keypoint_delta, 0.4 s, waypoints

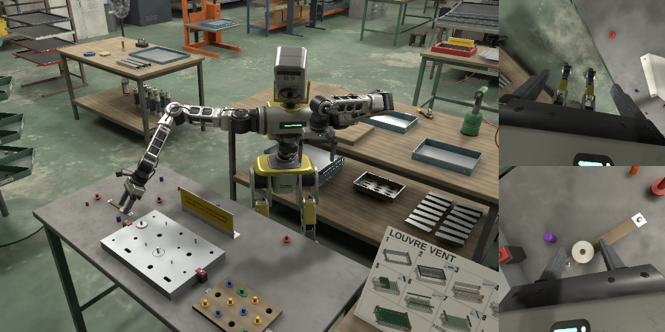R -534 1026 1435, -50 82 -28, -48 0 88, 60. L 248 739 1342, 0 100 0, -100 0 -9, 110. Base. Camera 1051, 0 50 87, 100 0 0

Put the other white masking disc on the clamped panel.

R500500500475500545525500455 L500500500 B500500500
